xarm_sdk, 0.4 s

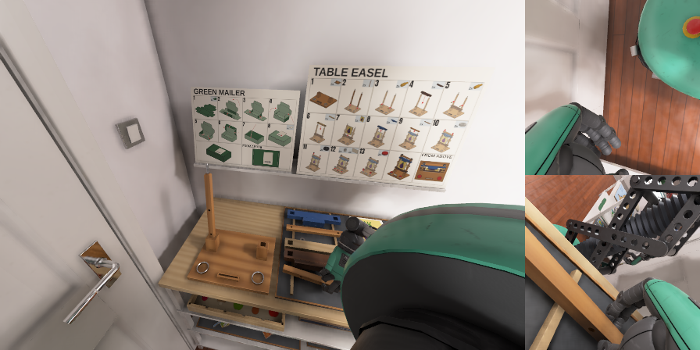R 205 -428 815, 30 21 -93, -57 82 0, 15, tips 15 32 124, 23 62 126, 7 62 125, -10 41 58, -21 40 53. L 4 360 482, -68 16 -72, -73 -9 67, 25, tips 15 -27 124, 21 -67 126, 4 -66 125, -12 -68 122, -27 -70 109. Base. Head -36 31. Camera 83 -53 1450, 68 -50 -53, -59 -81 1
right.set_servo_cartesian([204.7, -428.4, 815.2, 179.8, 21.5, -145.6])
right.set_gripper_position(134)
right.move_thumb(15.0, 32.0, 124.2)
right.move_index(23.4, 61.8, 125.5)
right.move_middle(6.8, 62.4, 125.0)
right.move_ring(-9.7, 40.5, 58.3)
right.move_little(-21.4, 39.9, 53.0)
left.set_servo_cartesian([4.0, 360.0, 482.1, 136.8, 10.5, -92.5])
left.set_gripper_position(221)
left.move_thumb(15.2, -26.7, 124.3)
left.move_index(20.9, -66.8, 125.7)
left.move_middle(4.2, -66.5, 124.9)
left.move_ring(-12.4, -67.6, 121.7)
left.move_little(-27.4, -69.6, 109.0)
base.move(0.0, 0.0, 0.0)
head.move(-35.9, 31.0)

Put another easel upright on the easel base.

right.set_servo_cartesian([207.1, -423.0, 841.2, 178.6, 21.1, -148.2])
right.set_gripper_position(6)
right.move_thumb(16.1, 47.3, 119.8)
right.move_index(22.5, 53.9, 123.2)
right.move_middle(6.2, 56.1, 122.6)
right.move_ring(-10.2, 41.8, 56.2)
right.move_little(-21.3, 40.9, 51.1)
left.set_servo_cartesian([4.0, 360.1, 482.2, 136.8, 10.5, -92.5])
left.set_gripper_position(223)
left.move_thumb(15.4, -26.4, 124.3)
left.move_index(20.9, -66.7, 124.9)
left.move_middle(4.1, -65.8, 124.9)
left.move_little(-27.3, -70.2, 109.2)
base.move(0.0, 0.1, 0.0)
head.move(-35.8, 31.1)
